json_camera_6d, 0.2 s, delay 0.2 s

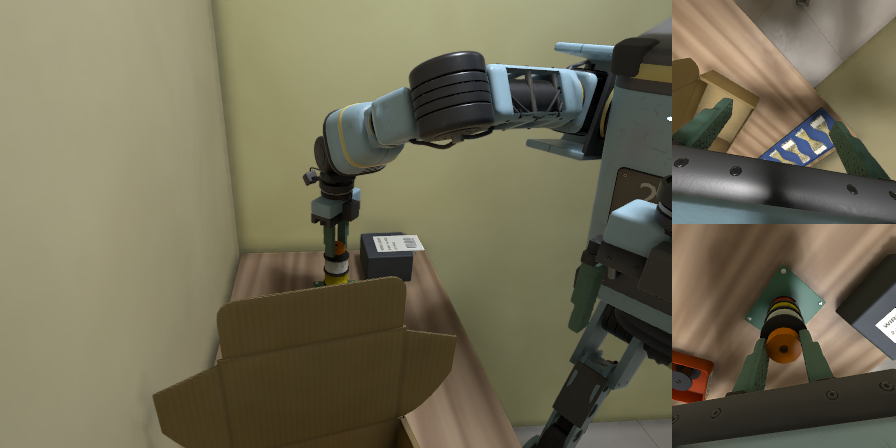R 1 48 924, 0 89 45, 57 -37 73, 35. L 270 111 371, 0 89 45, 59 36 -72, 110. Camera 602, 1 -89 -45
{"right": {"position": [0.001, 0.048, 0.924], "rotation": [-0.823, -0.262, 0.504, 0.568, -0.372, 0.734], "gripper": 0.035}, "left": {"position": [0.270, 0.111, 0.371], "rotation": [0.808, -0.263, 0.527, 0.589, 0.362, -0.723], "gripper": 0.110}}

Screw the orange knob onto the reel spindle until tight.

{"right": {"position": [-0.001, 0.048, 0.925], "rotation": [-0.997, -0.042, 0.060, 0.072, -0.455, 0.888], "gripper": 0.045}, "left": {"position": [0.270, 0.111, 0.371], "rotation": [0.809, -0.263, 0.526, 0.588, 0.362, -0.723], "gripper": 0.110}}
